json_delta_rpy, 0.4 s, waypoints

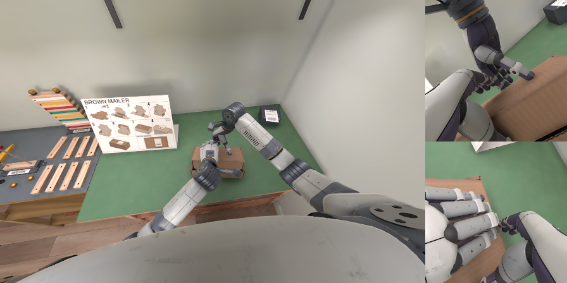R 495 -115 103, -48 -11 -87, 76 45 -47, 96, tips 15 -12 123, 21 106 124, 4 106 125, -12 107 121, -28 104 102. L 451 -66 113, 31 -6 -95, -93 17 -31, 96, tips 15 12 123, 21 -105 124, 4 -107 126, -12 -107 122, -28 -104 102. Base. Head -9 54. Camera 122 -11 705, 58 -9 -81, -15 -99 0

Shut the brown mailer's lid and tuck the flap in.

{"right": {"position": {"x": -1.0, "y": -0.7, "z": -1.2}, "rotation": {"roll": 0.7, "pitch": -1.3, "yaw": 0.1}, "thumb": {"thumb_x": 0.2, "thumb_y": -0.6, "thumb_z": 0.1}, "index": {"index_x": 1.0, "index_y": -3.1, "index_z": 1.0}, "middle": {"middle_x": 0.0, "middle_y": 0.2, "middle_z": 0.0}, "ring": {"ring_x": 0.1, "ring_y": -0.4, "ring_z": 0.2}, "little": {"little_x": -0.5, "little_y": 0.4, "little_z": -0.6}}, "left": {"position": {"x": 0.9, "y": -0.1, "z": -2.2}, "rotation": {"roll": -0.1, "pitch": -0.8, "yaw": 0.0}, "thumb": {"thumb_x": 0.0, "thumb_y": -4.1, "thumb_z": 0.0}, "index": {"index_x": 0.1, "index_y": -0.1, "index_z": 0.0}, "middle": {"middle_x": 0.1, "middle_y": 0.7, "middle_z": -0.1}, "ring": {"ring_x": 0.1, "ring_y": 0.2, "ring_z": -0.1}, "little": {"little_x": 0.1, "little_y": -0.1, "little_z": 0.4}}, "base": {"forward": -0.1, "left": 0.1, "turn_left": 0.0}, "head": {"pan": 0.1, "tilt": -0.1}}
